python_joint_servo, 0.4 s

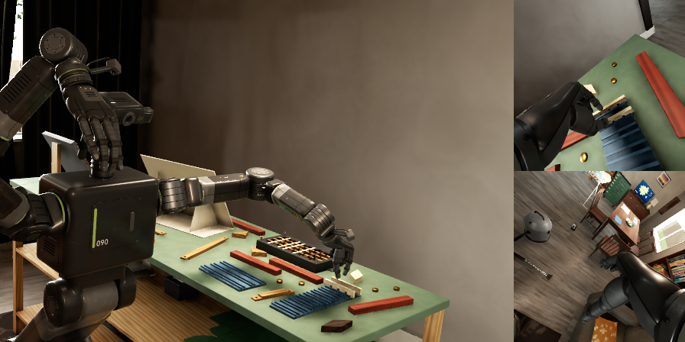R joints 136 44 -69 80 -91 115 -143, 422 -272 1362, 0 0 -100, 100 0 0, 96, tips 15 -12 123, 21 106 124, 4 106 125, -13 107 122, -28 104 102. L joints 113 79 -116 95 53 -91 103, 423 606 932, 0 7 -100, -6 -100 -7, 8, tips 15 -30 125, 15 -63 126, 6 -44 74, -10 -40 66, -22 -39 59. Torso joints 265. Base. Camera 1371 -877 1572, -66 73 -19, 73 68 7
right.servo_j([2.369, 0.762, -1.199, 1.390, -1.582, 2.010, -2.503])
right.gripper.move(0.096)
right.move_thumb(0.015, -0.012, 0.123)
right.move_index(0.021, 0.106, 0.124)
right.move_middle(0.004, 0.106, 0.125)
right.move_ring(-0.013, 0.107, 0.122)
right.move_little(-0.028, 0.104, 0.102)
left.servo_j([1.970, 1.386, -2.033, 1.651, 0.918, -1.588, 1.799])
left.gripper.move(0.008)
left.move_thumb(0.015, -0.030, 0.125)
left.move_index(0.015, -0.063, 0.126)
left.move_middle(0.006, -0.044, 0.074)
left.move_ring(-0.010, -0.040, 0.066)
left.move_little(-0.022, -0.039, 0.059)
torso.move(0.265)
base.move(0.000, 0.000, 0.000)

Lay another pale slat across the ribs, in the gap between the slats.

left.servo_j([1.957, 1.390, -2.036, 1.662, 0.907, -1.584, 1.825])
left.move_ring(-0.010, -0.040, 0.067)
left.move_little(-0.021, -0.039, 0.059)
